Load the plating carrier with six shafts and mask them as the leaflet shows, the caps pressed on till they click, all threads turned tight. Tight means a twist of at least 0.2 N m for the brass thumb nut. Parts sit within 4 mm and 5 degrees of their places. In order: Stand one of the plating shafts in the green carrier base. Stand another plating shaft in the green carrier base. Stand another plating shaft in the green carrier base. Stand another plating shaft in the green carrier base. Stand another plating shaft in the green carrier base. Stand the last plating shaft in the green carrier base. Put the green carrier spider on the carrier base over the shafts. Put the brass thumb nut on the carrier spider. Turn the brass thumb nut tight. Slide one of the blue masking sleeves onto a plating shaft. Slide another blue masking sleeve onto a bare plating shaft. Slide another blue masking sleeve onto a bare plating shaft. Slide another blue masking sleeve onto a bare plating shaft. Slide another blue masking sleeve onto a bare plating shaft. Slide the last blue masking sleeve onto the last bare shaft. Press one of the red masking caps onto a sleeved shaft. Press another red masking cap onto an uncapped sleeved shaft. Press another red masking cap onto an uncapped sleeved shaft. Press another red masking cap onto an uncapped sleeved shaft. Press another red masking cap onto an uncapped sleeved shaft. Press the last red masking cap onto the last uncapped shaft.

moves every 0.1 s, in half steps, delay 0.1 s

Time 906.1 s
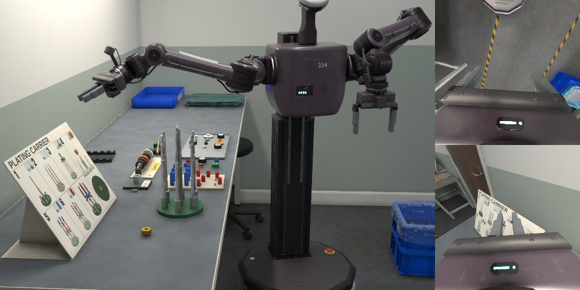C516 R396575638431536438433500574019e519564677 L625609655500600500599500516110e671526714

R473474544504514497500e482458509
R467470560505516494500e478448516
R462472573507518490500e468436522
R464478583510518485500e465432529
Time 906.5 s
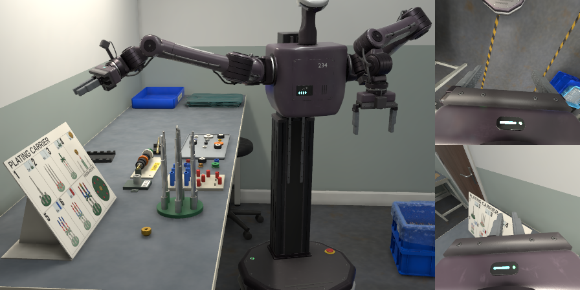C516 R389570648426541447441499581019e514552680 L625609655500600500599500516110e671527714

R469486590514518482500e461430536
R475494593515514479500e462432543
R484504593515510476500e456434550
R494514591516506474500e458440555
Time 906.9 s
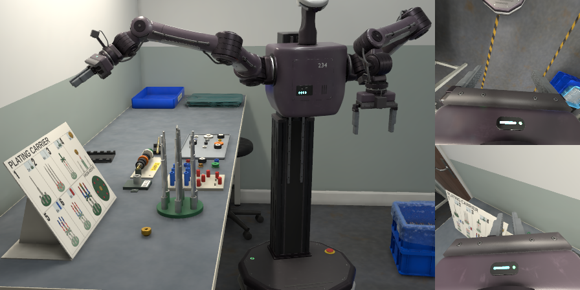C516 R382568667428557460451498587019e505536690 L625609655500600500599500516110e671527714

R502520584516502472500e459448558
R509522574514496473500e460458556
R514524564513494475500e464466551
R515524553511492479500e470476545
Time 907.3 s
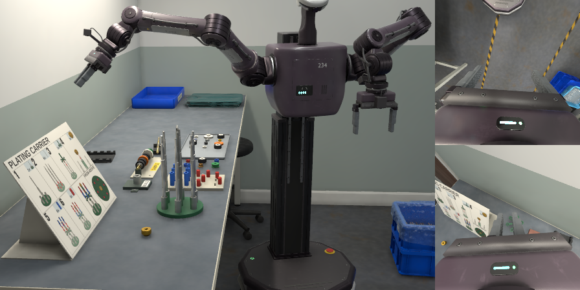C516 R383573685441574468450499587019e497526702 L625609655500600500599500516110e671527714

R516518540508492484500e475484536
R514512530506494488500e483492525
R510506516502496492500e488496514
R505500507
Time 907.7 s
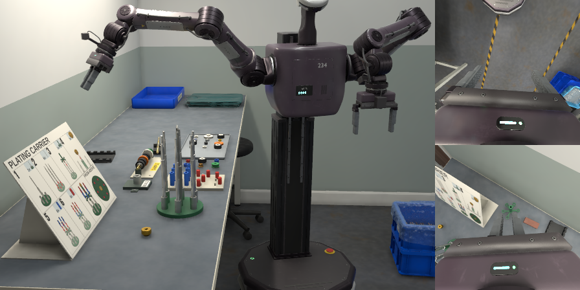C516 R386577692452582469446500584019e493523708 L625609655500600500599500516110e671527714

R503498504
hold
hold
R496512500500504500526
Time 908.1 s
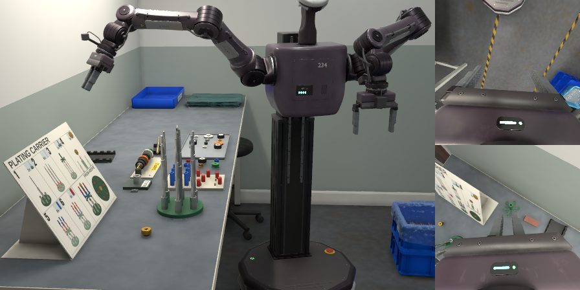C516 R386577692453582469445500584019e493523708 L625609655500600500599500516110e671527714

R486528497500508500500
R475552492500512500500
R466574487500518500500
R457590482500522500500
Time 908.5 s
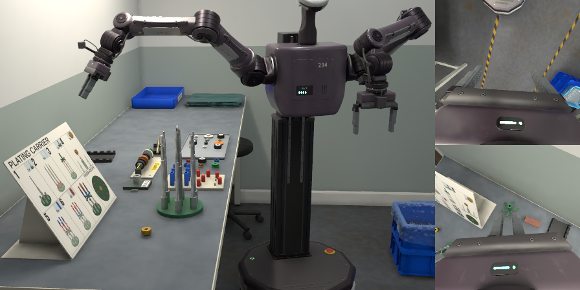C516 R380589690450583474454500589030e489529705 L625609655500600500599500516110e671527714

R454598481500524500500
R453600482499524502500
R455598483499524502500
R459594483499524502500
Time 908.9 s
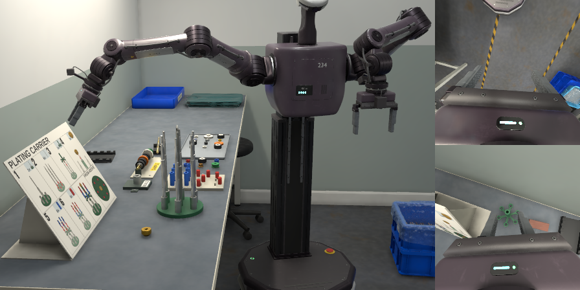C516 R370611685447583483470500595045e482542703 L625609655500600500599500516110e671527714

R463588485500520500500
R473572491500514500500
R484554496499510502500
R495532497
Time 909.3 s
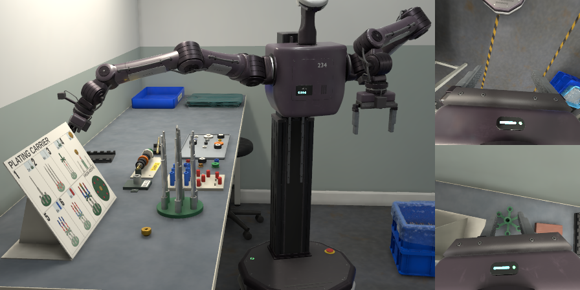C516 R363628683445583490482500598045e475554705 L625609655500600500599500516110e671527714

R502514501
R504504502
hold
hold
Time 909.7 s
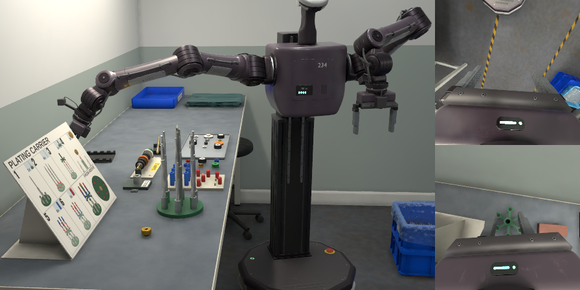C516 R363631683444583490482500598045e475555705 L625609655500600500599500516110e671527714

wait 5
R504496502
hold
hold
hold
R504502502
R502510501
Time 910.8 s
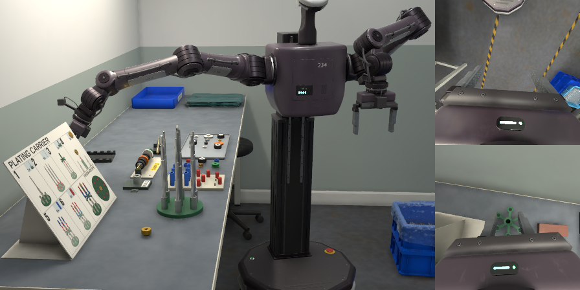C516 R363631682445583490482500598045e475555705 L625609655500600500599500516110e671527714

R501520503
R501528503500502500500
R501536503
R501542503
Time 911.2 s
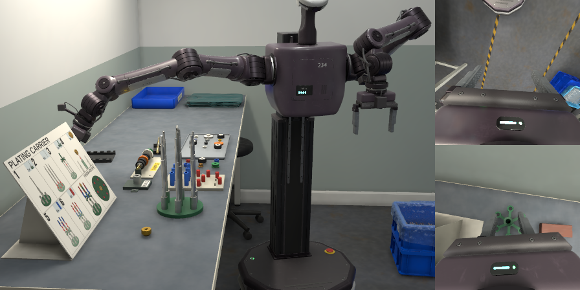C516 R363638682445583490483500599045e473559705 L625609655500600500599500516110e671527714

R503538504
R503530504
R503520504
R504512502
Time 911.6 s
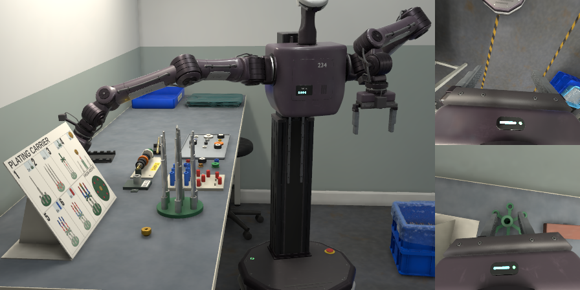C516 R362645682444583491483500599045e472564706 L625609655500600500599500516110e671527714

hold
R504500502
R503498504500500500460
R503496504500500500460
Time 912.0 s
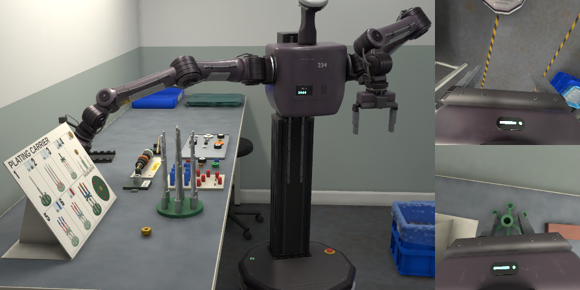C516 R362646682445583491483500599045e472564706 L625609655500600500599500516110e671527714

R503496504500500500460
hold
hold
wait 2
R504498502500500500471
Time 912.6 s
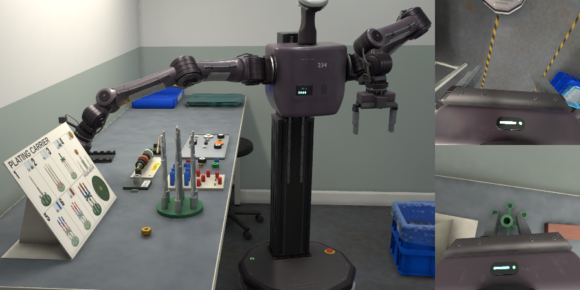C516 R362646682445583491483500599023e472564706 L625609655500600500599500516110e671527714

hold
hold
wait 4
R504486502
R506474501
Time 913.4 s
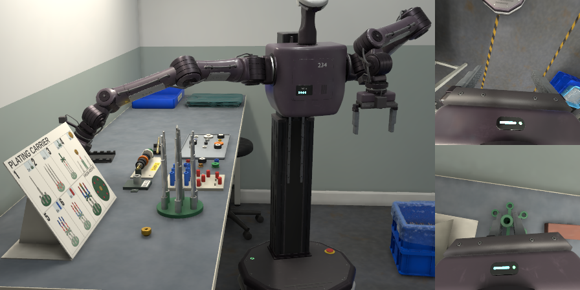C516 R363646682445583491483500599021e472564706 L625609655500600500599500516110e671527714

R519456498500502500500
R536440496500504500500
R558428492500508500500
R577426490500510500500
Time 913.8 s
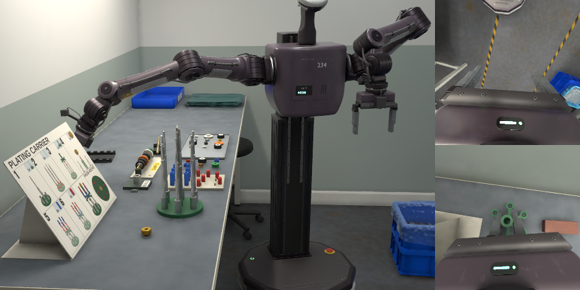C516 R368636681445583492485500599021e481553699 L625609655500600500599500516110e671527714

R589426489502512501500
R593428489502512501500
R594430488500512500500
R594430488500514500500
